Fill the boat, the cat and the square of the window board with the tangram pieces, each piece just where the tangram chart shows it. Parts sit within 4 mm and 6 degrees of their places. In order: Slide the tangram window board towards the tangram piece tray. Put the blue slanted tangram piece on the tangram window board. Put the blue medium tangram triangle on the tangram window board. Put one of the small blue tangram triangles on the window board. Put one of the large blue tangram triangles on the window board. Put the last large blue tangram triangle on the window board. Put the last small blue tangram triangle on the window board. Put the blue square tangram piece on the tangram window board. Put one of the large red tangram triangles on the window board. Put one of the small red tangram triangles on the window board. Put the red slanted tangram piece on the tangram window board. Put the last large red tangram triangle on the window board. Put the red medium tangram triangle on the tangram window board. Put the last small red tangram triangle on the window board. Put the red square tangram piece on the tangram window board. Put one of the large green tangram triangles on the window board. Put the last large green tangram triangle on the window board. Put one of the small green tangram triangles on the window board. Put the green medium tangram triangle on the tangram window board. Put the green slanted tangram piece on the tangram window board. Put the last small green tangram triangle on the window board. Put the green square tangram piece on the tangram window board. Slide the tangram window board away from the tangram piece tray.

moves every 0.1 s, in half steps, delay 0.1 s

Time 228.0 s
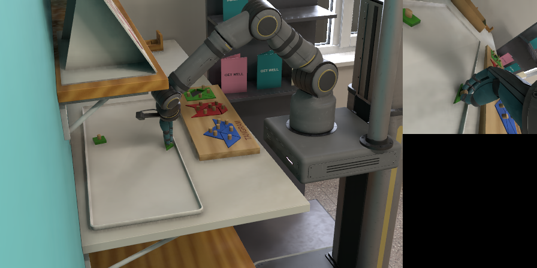C527 R472678601501600500500500600005t513529605i521548606m506546606e537586586

R500502500
hold
hold
hold
R498486501
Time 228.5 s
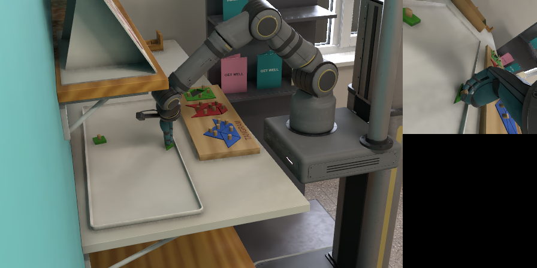C527 R472679601500600500500500600006t513529604i520549605m505546605e537586586

R499470503
R501454511
R506444526
R510446557
